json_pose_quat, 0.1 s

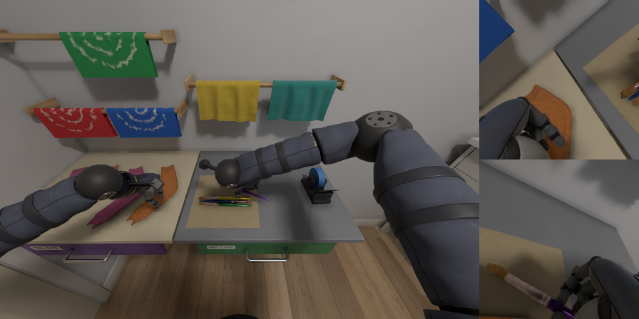R 527 -14 840, 0 -1 -100, 87 -49 0, 2, tips 18 34 106, 19 58 108, 7 44 65, -10 42 57, -22 41 52. L 467 271 878, 0 0 -100, -100 0 0, 7, tips 15 -31 124, 15 -63 126, 6 -43 74, -10 -40 66, -21 -39 59. Base. Head 0 39. Camera 136 0 1316, 78 0 -63, 0 -100 0
{"right": {"position": [0.527, -0.014, 0.840], "rotation": [0.003, 0.864, 0.503, -0.002], "gripper": 0.002, "thumb": [0.018, 0.034, 0.106], "index": [0.019, 0.058, 0.108], "middle": [0.007, 0.044, 0.065], "ring": [-0.010, 0.042, 0.057], "little": [-0.022, 0.041, 0.052]}, "left": {"position": [0.467, 0.271, 0.878], "rotation": [0.001, -0.707, 0.708, 0.000], "gripper": 0.007, "thumb": [0.015, -0.031, 0.124], "index": [0.015, -0.063, 0.126], "middle": [0.006, -0.043, 0.074], "ring": [-0.010, -0.040, 0.066], "little": [-0.021, -0.039, 0.059]}, "base": [0.000, 0.000, 0.000], "head": [-0.001, 0.681]}

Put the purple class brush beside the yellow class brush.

{"right": {"position": [0.528, 0.001, 0.841], "rotation": [0.000, 0.824, 0.566, 0.001], "gripper": 0.000, "thumb": [0.018, 0.036, 0.104], "index": [0.019, 0.054, 0.106], "ring": [-0.011, 0.042, 0.057], "little": [-0.021, 0.041, 0.052]}, "left": {"ring": [-0.010, -0.040, 0.065], "little": [-0.021, -0.039, 0.060]}}
